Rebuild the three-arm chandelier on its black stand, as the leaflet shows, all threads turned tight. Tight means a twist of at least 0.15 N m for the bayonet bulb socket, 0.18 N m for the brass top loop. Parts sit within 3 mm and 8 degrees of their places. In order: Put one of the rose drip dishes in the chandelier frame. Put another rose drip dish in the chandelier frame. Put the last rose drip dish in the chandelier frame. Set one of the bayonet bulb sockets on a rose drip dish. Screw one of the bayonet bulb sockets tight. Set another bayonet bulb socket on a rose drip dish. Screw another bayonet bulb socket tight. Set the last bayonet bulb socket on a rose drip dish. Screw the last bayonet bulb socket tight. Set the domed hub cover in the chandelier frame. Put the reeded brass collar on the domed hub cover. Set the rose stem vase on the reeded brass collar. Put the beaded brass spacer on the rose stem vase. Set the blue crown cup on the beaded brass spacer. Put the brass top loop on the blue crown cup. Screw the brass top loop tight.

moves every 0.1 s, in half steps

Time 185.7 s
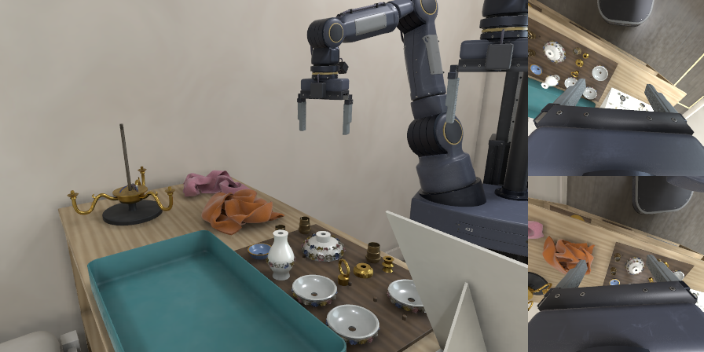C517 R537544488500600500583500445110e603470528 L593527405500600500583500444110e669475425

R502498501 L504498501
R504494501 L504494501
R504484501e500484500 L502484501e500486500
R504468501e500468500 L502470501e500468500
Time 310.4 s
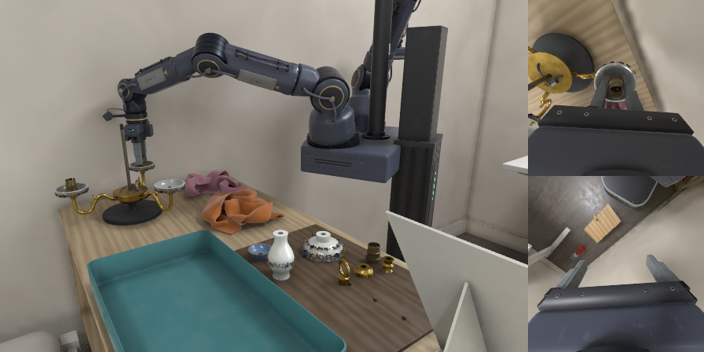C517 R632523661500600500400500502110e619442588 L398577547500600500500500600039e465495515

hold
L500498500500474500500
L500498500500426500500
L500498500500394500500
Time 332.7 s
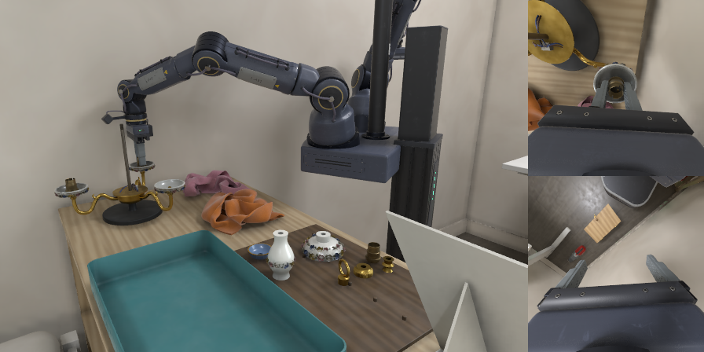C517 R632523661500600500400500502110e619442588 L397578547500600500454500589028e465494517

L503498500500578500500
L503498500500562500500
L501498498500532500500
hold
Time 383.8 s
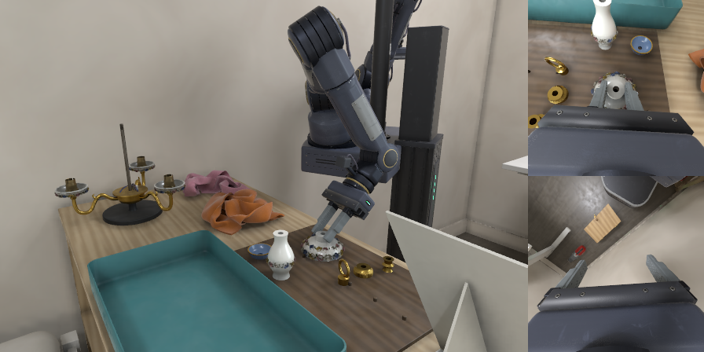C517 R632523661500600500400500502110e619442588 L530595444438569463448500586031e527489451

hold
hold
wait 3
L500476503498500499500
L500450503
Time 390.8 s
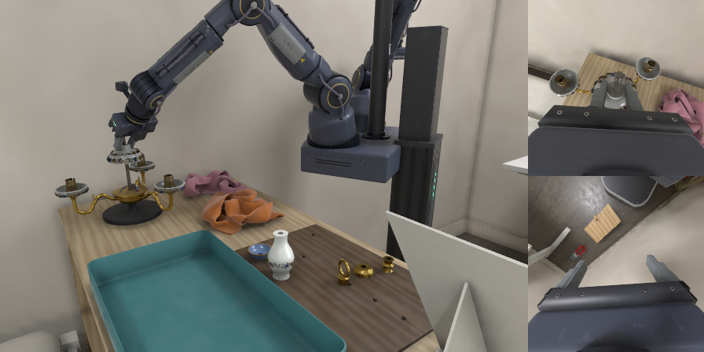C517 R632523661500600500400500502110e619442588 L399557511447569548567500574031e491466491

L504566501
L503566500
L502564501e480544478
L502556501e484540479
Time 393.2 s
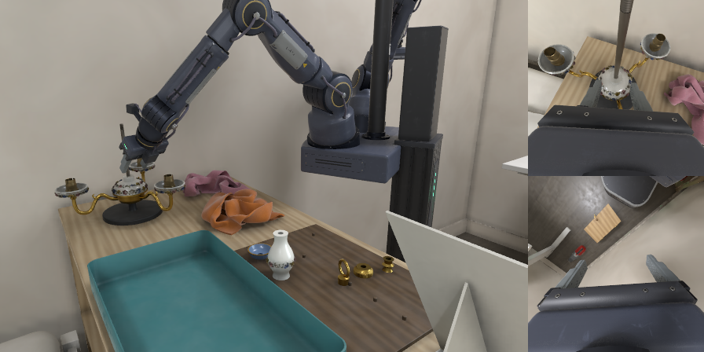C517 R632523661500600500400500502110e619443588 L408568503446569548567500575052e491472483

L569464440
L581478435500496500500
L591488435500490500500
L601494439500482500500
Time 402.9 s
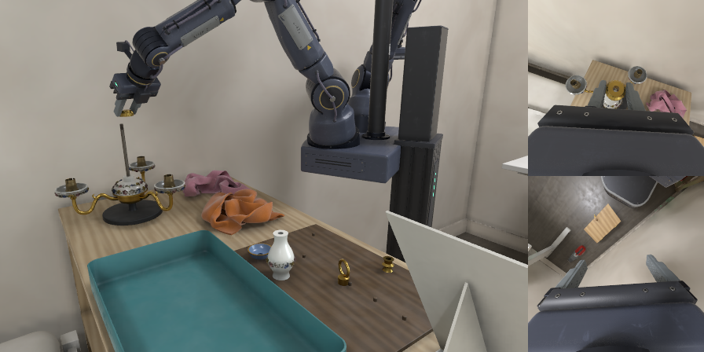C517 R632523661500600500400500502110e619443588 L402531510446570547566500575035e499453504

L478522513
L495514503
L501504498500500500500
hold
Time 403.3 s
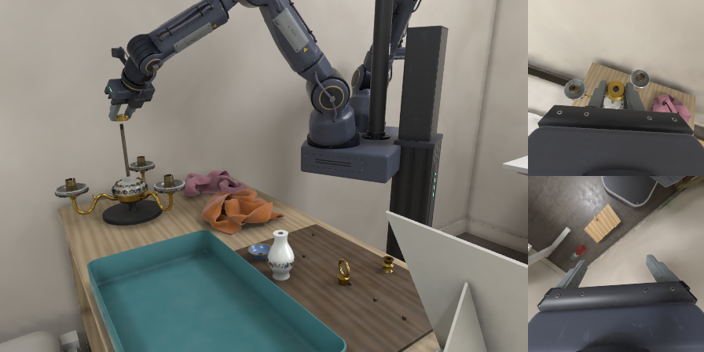C517 R632523661500600500400500502110e619443588 L399535512446570547566500575035e496455504

hold
hold
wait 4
L504498498
hold
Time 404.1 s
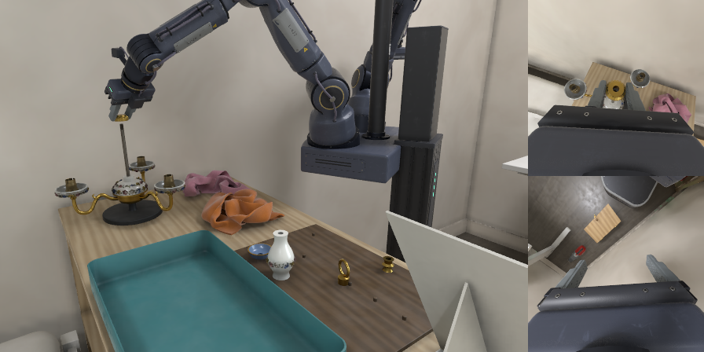C517 R632523661500600500400500502110e619443588 L399535511446570547566500575035e496455504

hold
hold
L502504501
L502510501
L500510500
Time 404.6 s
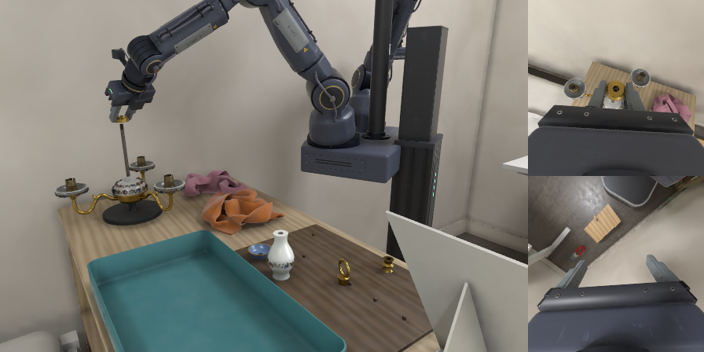C517 R632523661500600500400500502110e619443588 L399536511446570547566500575035e496456504

L500508500
L502506501
L502506501
L502504501
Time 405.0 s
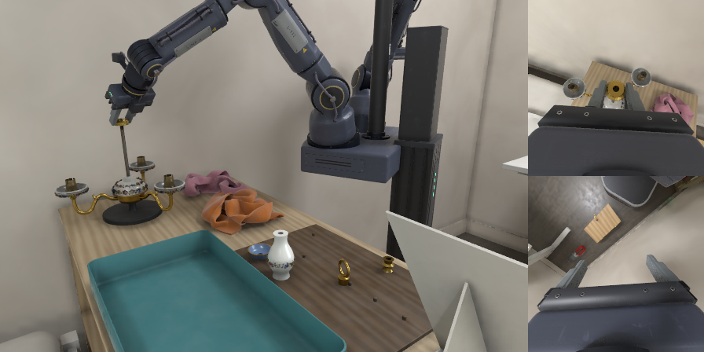C517 R632523661500600500400500502110e619443588 L399538511446570547566500575035e495456504

hold
hold
hold
L503518500
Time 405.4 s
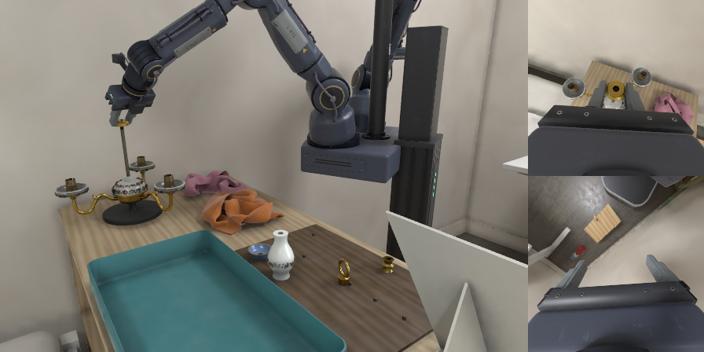C517 R632523661500600500400500502110e619443588 L399538511446570547566500575035e495457504

L503542500
L502560501
L501568498
L503574500
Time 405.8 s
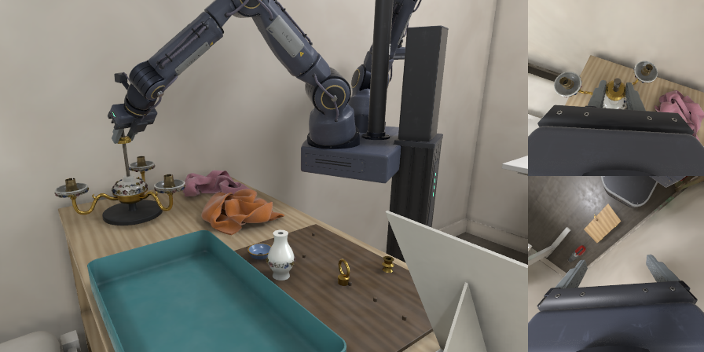C517 R632523661500600500400500502110e619443588 L399552511446570547566500575035e490461502

L503572500
L503574500
L503570500
L502560501
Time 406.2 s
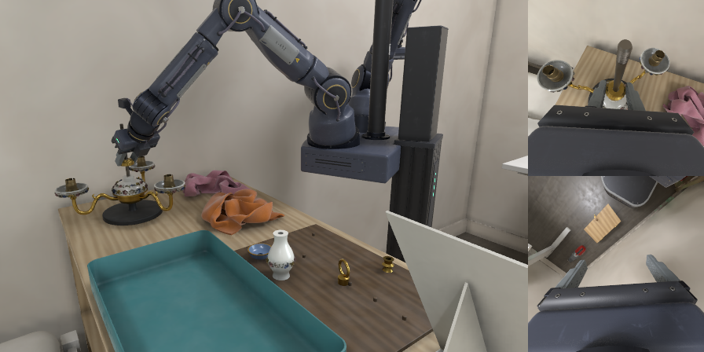C517 R632523661500600500400500502110e619443588 L399568511446570547566500575035e484470499

L503548500
L503534500
L503520500
L503508500
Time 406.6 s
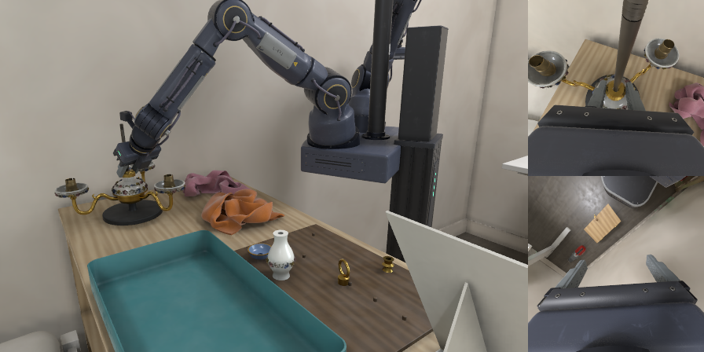C517 R632523661500600500400500502110e619443588 L399575511446569547566500575035e480475497

hold
hold
L502500501500502500520
hold
hold
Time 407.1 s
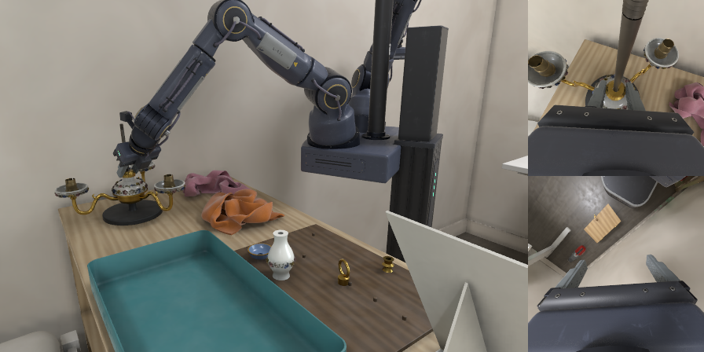C517 R632523661500600500400500502110e619443588 L399575511446569548566500575037e480475497

hold
L502496501
hold
hold
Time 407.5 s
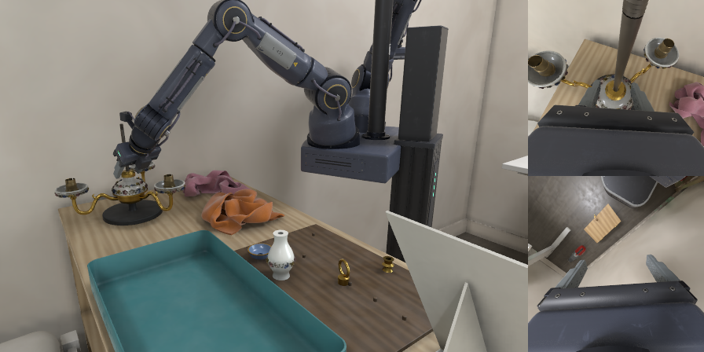C517 R632523661500600500400500502110e619443588 L399575511446569548566500575055e480475497

hold
L513482490
L526466478
L538452467
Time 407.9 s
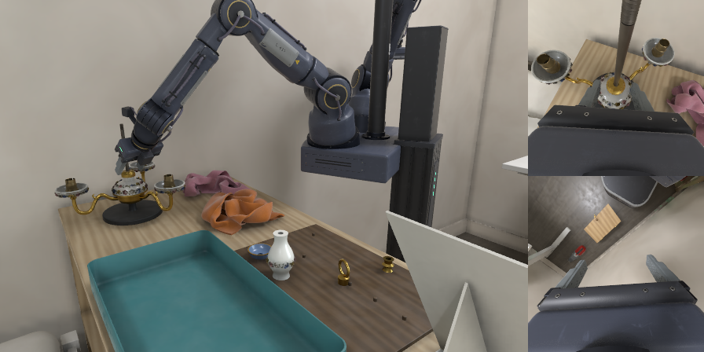C517 R632523661500600500400500502110e619443588 L402570508446569548566500575055e483472496

L547446459
L561450446
L571462440500498500500
L581480432500494500500
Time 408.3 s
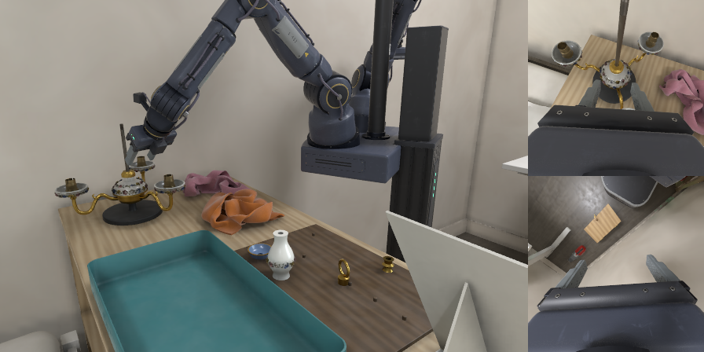C517 R632523661500600500400500502110e619443588 L416561496445569547565500576055e493463494

L587490427500488500503
L593496424500478500500
L597498425500470500506
L594500428500468500500
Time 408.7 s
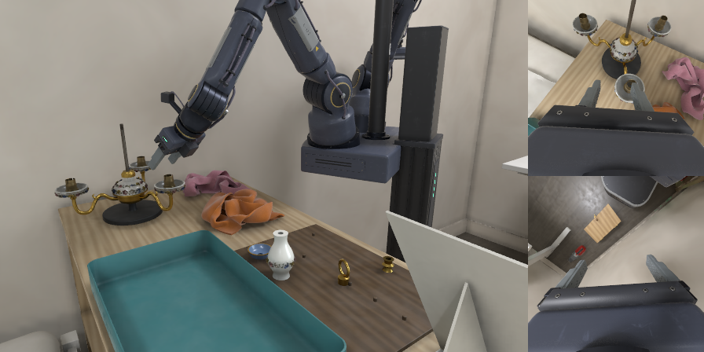C517 R632523661500600500400500502110e619443588 L436561480438569536551501586059e504457490

L596502426501466498509
L594502428501468498500
L593502427500468500500
L594502425498468499500
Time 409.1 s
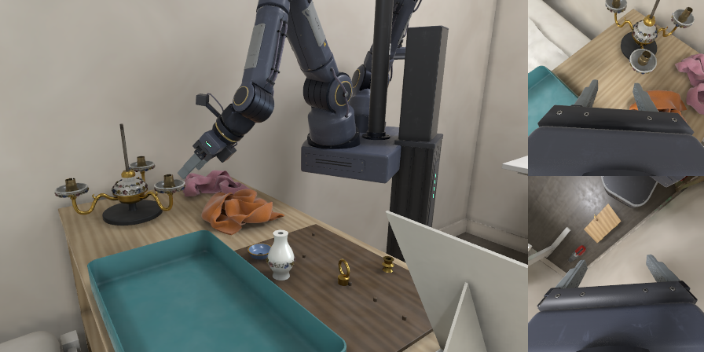C517 R632523661500600500400500502110e619443588 L457561464431569520528500596064e511453489

L596502426498468499505
L594502428500468500500
L594502428500468500503
L597502425500466500500
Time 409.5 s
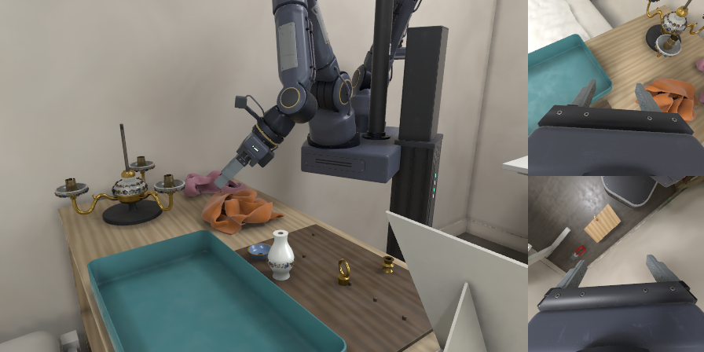C517 R632523661500600500400500502110e619443588 L478562448428569502504500600072e515453486

L596502426500466500500
L599502426500466500500
L599502426500468500505
L597510428500468500500
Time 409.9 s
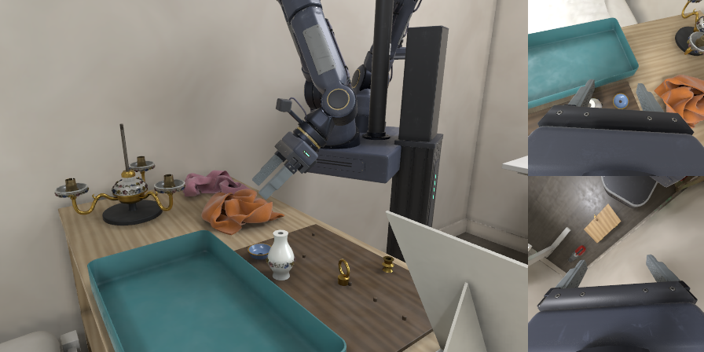C517 R632523661500600500400500502110e619443588 L499562432429569485479500598077e517457479

L588520433500470500500
L566544449500478500500
L541562469498486499500
L517562489
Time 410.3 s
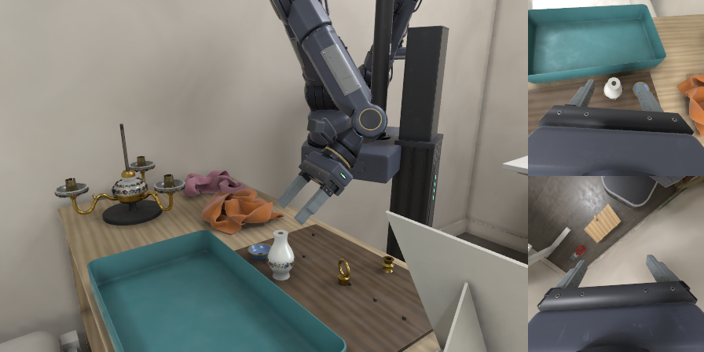C517 R632523661500600500400500502110e619443588 L512573422433569475465500594077e517467468

L504546498
L500524503
hold
L500500503
hold
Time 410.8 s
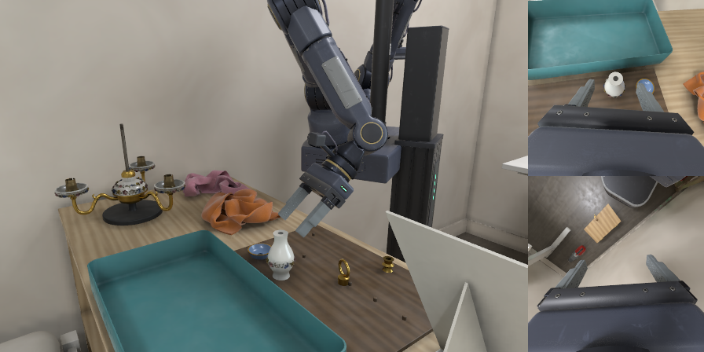C517 R632523661500600500400500502110e619443588 L512577422433569474465500594077e517472464

hold
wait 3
L497498503
hold
hold
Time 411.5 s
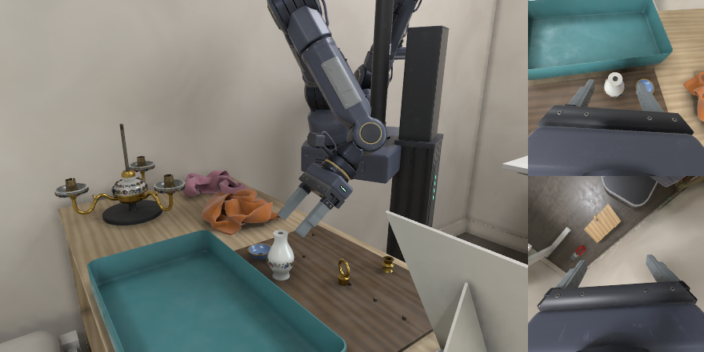C517 R632523661500600500400500502110e619443588 L512578422433570474465500594077e516472464

hold
L494512500
L488528498
L484538494502498501500
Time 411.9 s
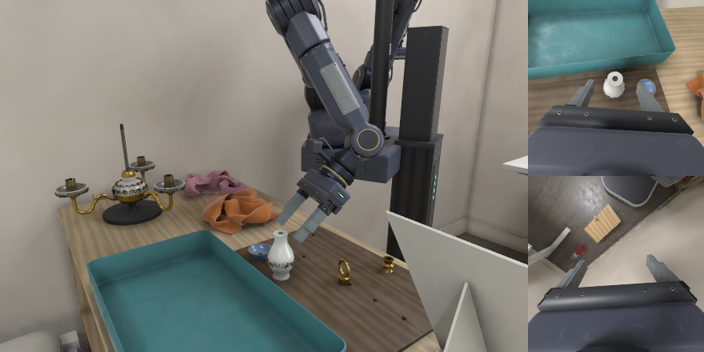C517 R632523661500600500400500502110e619443588 L510582422433569475465500594077e516474462

L484544494
L484546494500500500500
L483546496
L485540496
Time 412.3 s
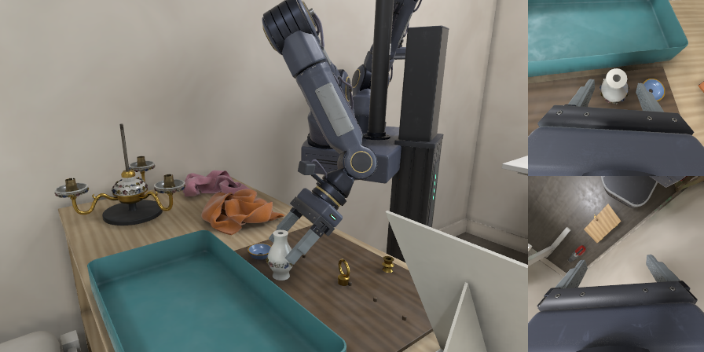C517 R632523661500600500400500502110e619443588 L506592420433569475465499594077e514483458

L488530498
L494516500
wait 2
L502498501500500500460
L502498501500500500460
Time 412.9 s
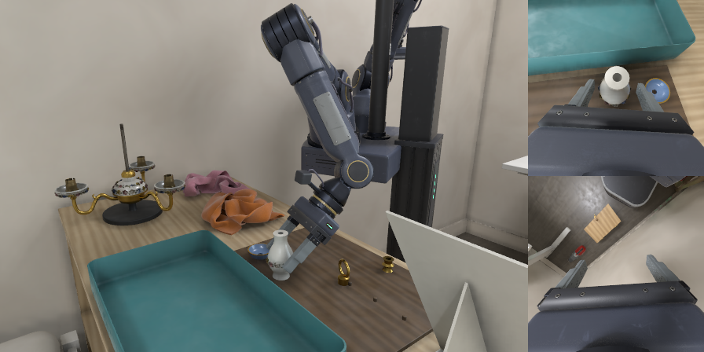C517 R632523661500600500400500502110e619443588 L505595420433569475465500594077e513486456

L500498503498500499460
hold
L499498502500500500500
L500498500500500500460
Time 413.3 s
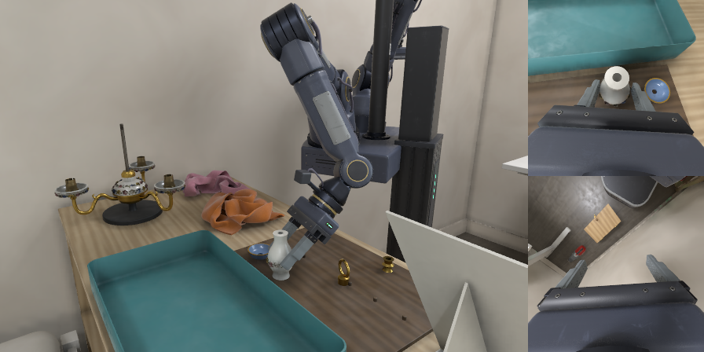C517 R632523661500600500400500502110e619443588 L505595420433570475465500594054e513486457

L502500501500500500460
L502500501500500500490
L502500501500500500490
L500500500500500500490
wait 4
L502476501
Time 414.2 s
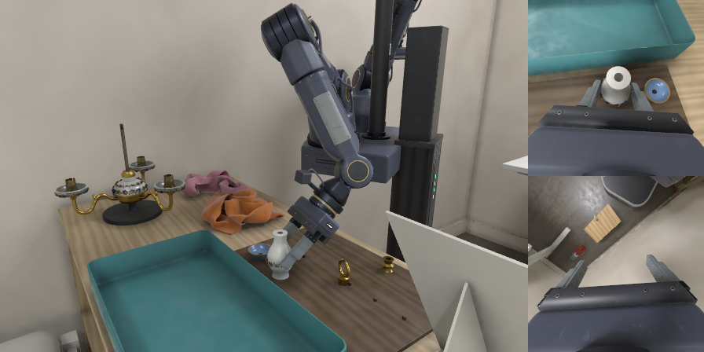C517 R632523661500600500400500502110e619443588 L505595420433570475465500594054e513486457

L502450501
L499422502
L496402505
L491392511500504500500
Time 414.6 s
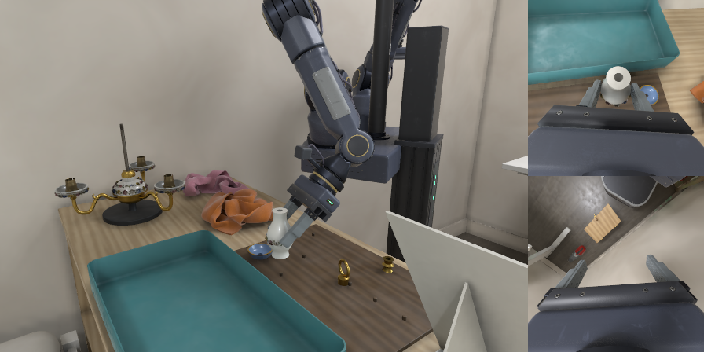C517 R632523661500600500400500502110e619443588 L505580420433570475465500593054e514473464

L478394520499508502500
L458408538499514502500
L435420555500522500500
L420436571500530500500
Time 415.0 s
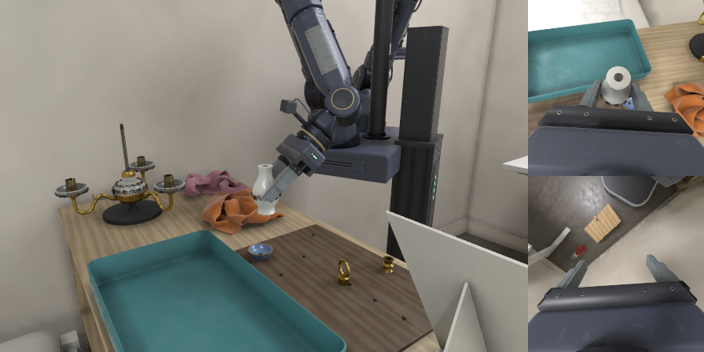C517 R632523661500600500400500502110e619443588 L496560427431570481474500597054e517456480

L415450577500532500500
L410456579500534500500
L410456579500534500500
L409456580500534500500
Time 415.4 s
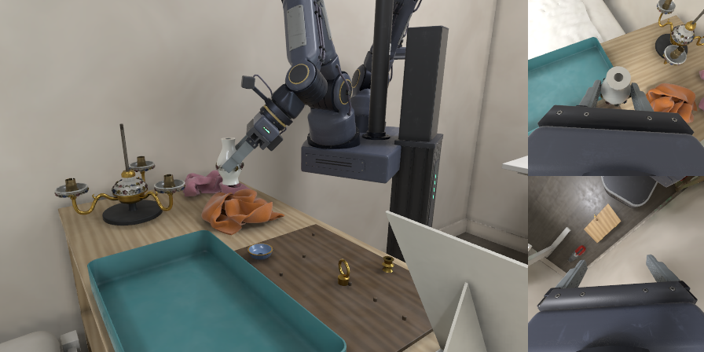C517 R632523661500600500400500502110e619443588 L477550444429570499499500600054e520447492

L412456580502532501500
L411454582502532501500
L413454579499532502500
L412456580499534502500
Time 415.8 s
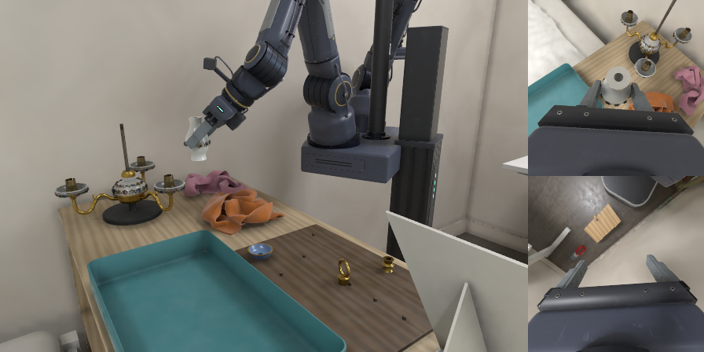C517 R632523661500600500400500502110e619443588 L458541460430570516523500597054e525443498

L413456579502534501500
L413456579502534501500
L416456578500532500500
L416458578500532500500
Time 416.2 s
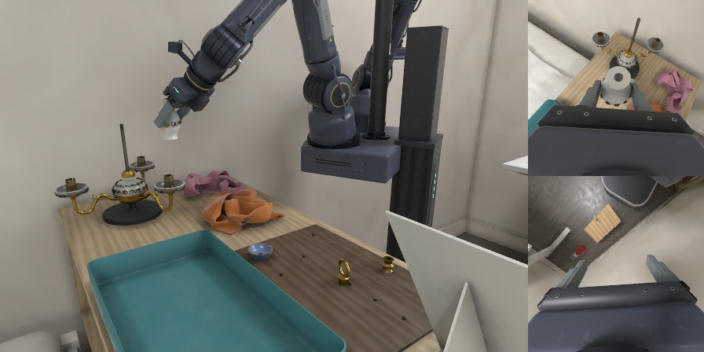C517 R632523661500600500400500502110e619443588 L439532477437570533546500589054e523444499

L413458579500530500500
L413464579502526501500
L410468579500522503500
L410480579500514503500
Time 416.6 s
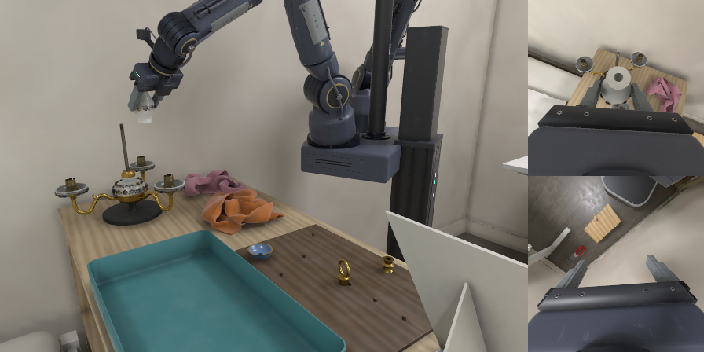C517 R632523661500600500400500502110e619443588 L420525494445570545563500577054e514447498

L409488578500506500500
L418494570500502500500
L430500559
L455512538
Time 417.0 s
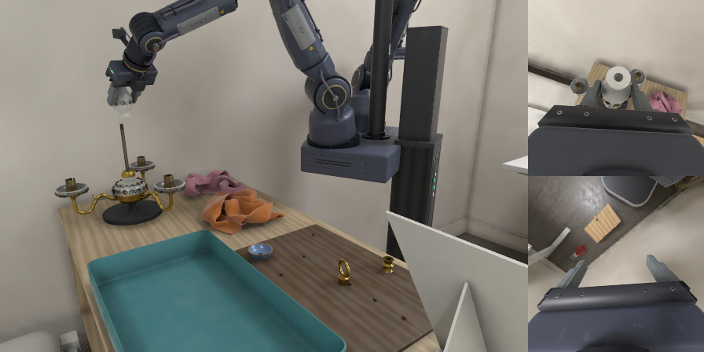C517 R632523661500600500400500502110e619443588 L401524509447570547566500575054e503452500

L480520517
L496514505
hold
hold
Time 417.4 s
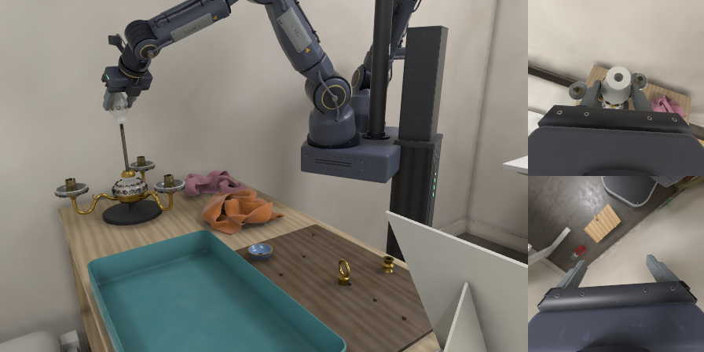C517 R632523661500600500400500502110e619443588 L399527511446570547566500575054e500454500

hold
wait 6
L504496501
hold
L503498500
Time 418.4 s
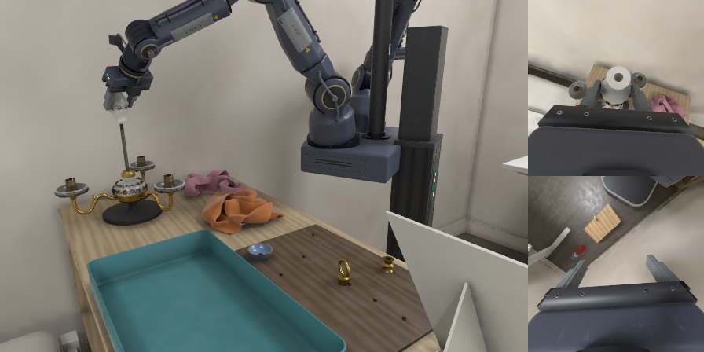C517 R632523661500600500400500502110e619443588 L399527511446570547566500575054e500454500

hold
hold
L502502501
L503508503
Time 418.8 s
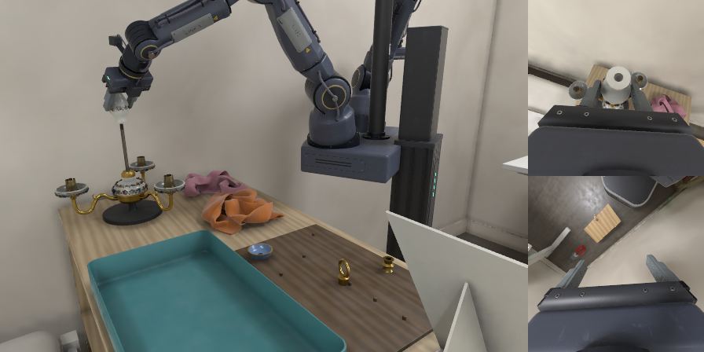C517 R632523661500600500400500502110e619443588 L399528511446570547566500575054e500454500

L503510503
L503508500
L503506500
L503506500
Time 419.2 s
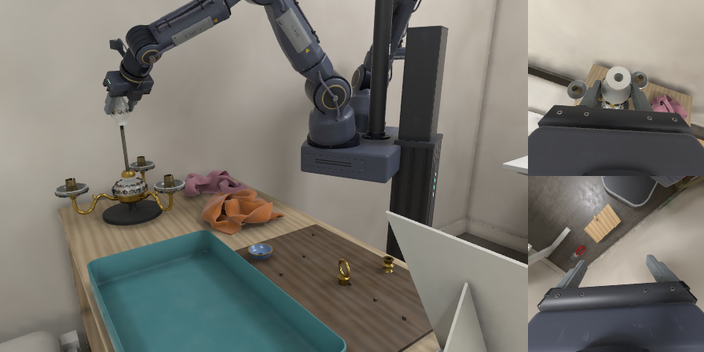C517 R632523661500600500400500502110e619443588 L399530511446570547566500575054e499455500

L503504500
hold
hold
L503516500
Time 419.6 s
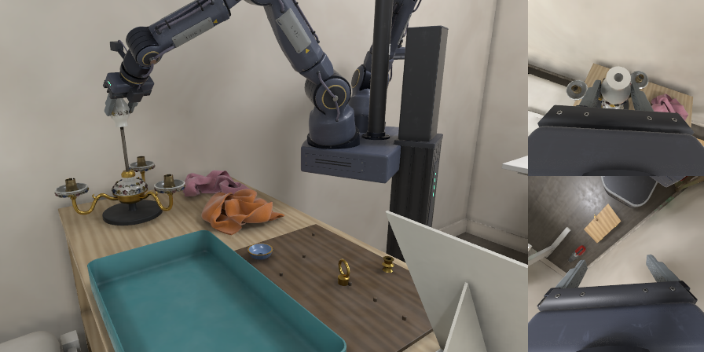C517 R632523661500600500400500502110e619443588 L399531511446570547566500575054e499455500

L503536500
L501552498
L503570500
L500566500
